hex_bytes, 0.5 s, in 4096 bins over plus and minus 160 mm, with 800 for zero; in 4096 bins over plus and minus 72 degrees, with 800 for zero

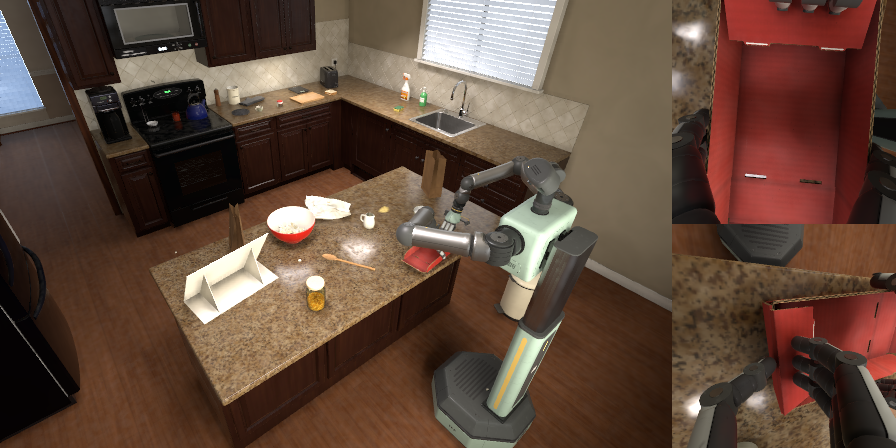R 616 1321 1710, -22 96 -19, -68 -29 -68, 17, tips 0 -18 145, 23 17 146, 0 17 147, -23 16 147. L 503 1348 1615, 21 94 28, 71 5 -71, 126, tips 0 90 134, 23 -81 142, 0 -83 141, -23 -87 139. Base. Camera 2303, 0 59 81, 100 0 0

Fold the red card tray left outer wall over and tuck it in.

8387DF88686781D80CDDD8008008008007F48078008008008008047F37FB7FE7FA7FE7F68000008007FD8108007F27F38007F4801800800800800800800
